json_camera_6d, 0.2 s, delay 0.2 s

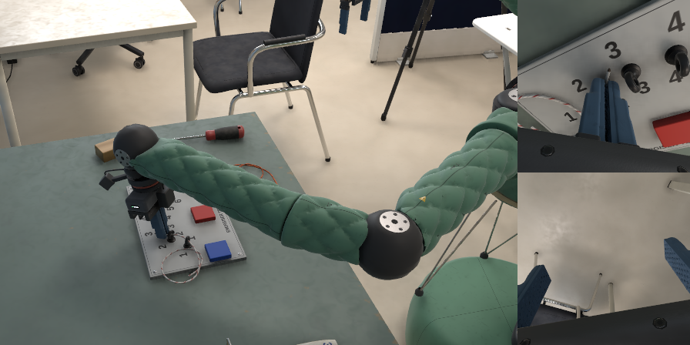R 273 -430 1800, -3 80 60, -60 47 -65, 110. L -202 123 1309, 15 82 55, 36 -56 74, 2. Camera 1724, 4 -80 -60
{"right": {"position": [0.273, -0.430, 1.800], "rotation": [0.799, 0.383, -0.464, -0.601, 0.467, -0.649], "gripper": 0.110}, "left": {"position": [-0.202, 0.123, 1.309], "rotation": [-0.920, -0.085, 0.382, 0.361, -0.561, 0.745], "gripper": 0.002}}

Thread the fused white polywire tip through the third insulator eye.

{"right": {"position": [0.273, -0.430, 1.800], "rotation": [0.799, 0.384, -0.463, -0.600, 0.466, -0.650], "gripper": 0.110}, "left": {"position": [-0.197, 0.118, 1.310], "rotation": [-0.816, -0.344, 0.464, 0.578, -0.482, 0.659], "gripper": 0.000}}
